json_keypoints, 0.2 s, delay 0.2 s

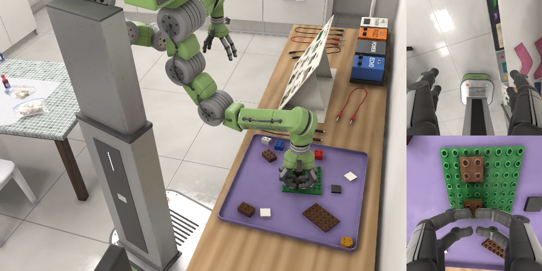R 94 -609 31, -5 -3 -100, 45 -89 1, 6, tips 18 -12 128, 18 10 128, -18 10 130, -18 -10 130. L 580 52 107, 0 0 -100, 0 -100 0, 126, tips 18 74 147, 18 -74 147, -18 -74 147, -18 74 147. Base. Camera -808 -1023 1068, 58 51 -64, 61 -79 -9
{"right": {"points": [99.8, -605.0, 150.6, 88.5, -597.4, 30.7, 100.1, -620.6, 30.9], "thumb": [18.4, -12.4, 128.0], "index": [18.4, 9.5, 128.2], "middle": [-18.4, 10.0, 129.8], "ring": [-18.4, -10.1, 129.9]}, "left": {"points": [580.1, 52.1, 227.3, 579.9, -20.9, 107.3, 579.8, 125.2, 107.3], "thumb": [18.4, 74.0, 146.6], "index": [18.4, -74.1, 146.5], "middle": [-18.4, -74.1, 146.5], "ring": [-18.4, 74.1, 146.5]}, "base": [0.0, 0.0, 0.000]}

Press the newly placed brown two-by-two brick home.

{"right": {"points": [100.3, -604.1, 131.9, 89.9, -597.8, 12.1, 99.1, -616.3, 12.1], "thumb": [18.3, -10.2, 128.8], "index": [18.4, 6.2, 128.0], "middle": [-18.4, 7.0, 127.9], "ring": [-18.4, -7.1, 127.9]}, "left": {"points": [580.0, 52.1, 227.5, 579.8, -21.0, 107.5, 579.8, 125.1, 107.4]}}
